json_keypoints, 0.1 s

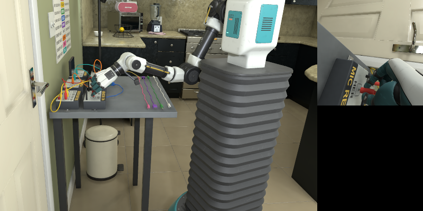R 606 -282 918, 50 -52 -69, 70 71 -4, 0, tips 16 36 124, 20 57 126, 7 45 62, -10 43 56, -22 42 51. Base. Camera 914 994 1338, -43 -84 -34, -90 44 6
{"arm": {"points": [546.8, -219.5, 1000.5, 599.4, -289.6, 917.9, 613.5, -275.2, 917.2], "thumb": [15.9, 36.1, 124.3], "index": [19.9, 57.3, 126.2], "middle": [6.9, 45.2, 62.2], "ring": [-9.8, 43.5, 56.0], "little": [-22.1, 42.0, 51.0]}, "base": [0.0, 0.0, 0.000]}

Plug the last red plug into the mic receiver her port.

{"arm": {"points": [547.1, -220.0, 1000.0, 599.0, -290.1, 917.0, 613.0, -275.8, 916.1], "thumb": [18.9, 61.1, 114.3], "index": [20.9, 30.3, 113.2], "ring": [-9.9, 43.2, 56.1], "little": [-21.7, 41.6, 51.5]}, "base": [0.0, -0.1, 0.000]}
